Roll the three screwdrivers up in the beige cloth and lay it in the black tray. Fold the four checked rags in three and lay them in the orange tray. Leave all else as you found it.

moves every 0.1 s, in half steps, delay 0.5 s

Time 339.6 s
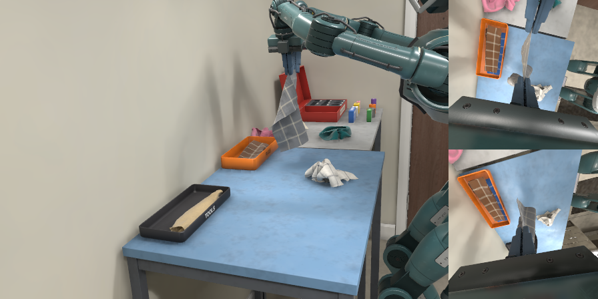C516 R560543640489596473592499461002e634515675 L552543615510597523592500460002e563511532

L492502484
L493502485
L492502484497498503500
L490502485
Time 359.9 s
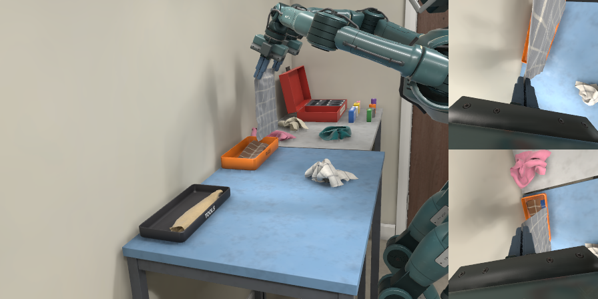C516 R543542666458589519581546464002e638506675 L523545615458589519582546465002e564508532

R484502505 L484506505502500506500
R496502501
hold
hold
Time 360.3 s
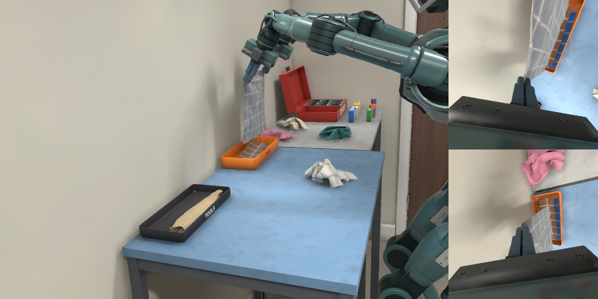C516 R534544670451585522577553466002e633509673 L514548619451585521578553466002e564511536

hold
hold
hold
hold
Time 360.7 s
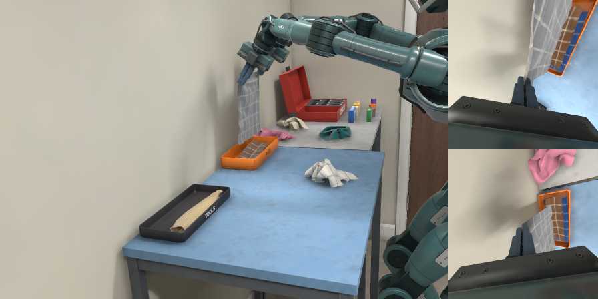C516 R530545672448582523575557467002e632510672 L510549620448582523575557468002e564512537

hold
hold
hold
hold
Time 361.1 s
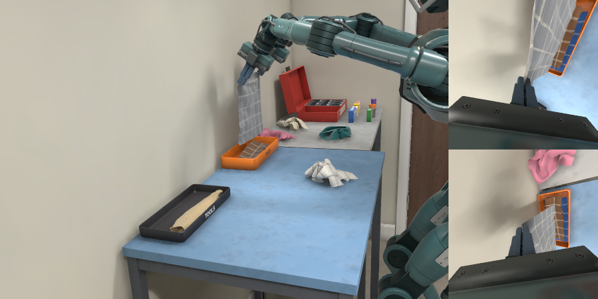C516 R530545672448582523575557467002e632510672 L510549620448582523575557467002e564512537

hold
hold
hold
hold
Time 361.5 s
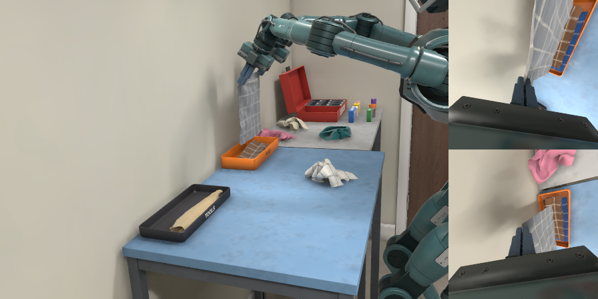C516 R530545672448582523575557467002e632510672 L510549620448582523575557467002e564512537

hold
hold
hold
hold
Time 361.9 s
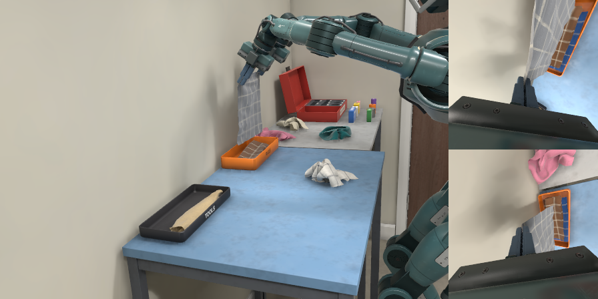C516 R530545672448582523575557467002e632510672 L510549620448582523575557468002e564512537

hold
hold
hold
hold
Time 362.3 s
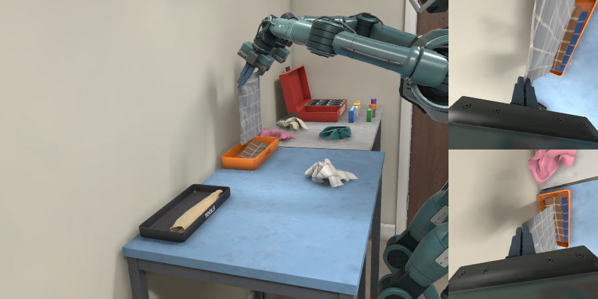C516 R530545672448582523575557467002e632510672 L510549620448582523575557468002e564512537

hold
hold
hold
R494506505501500504500 L495506507503500503500
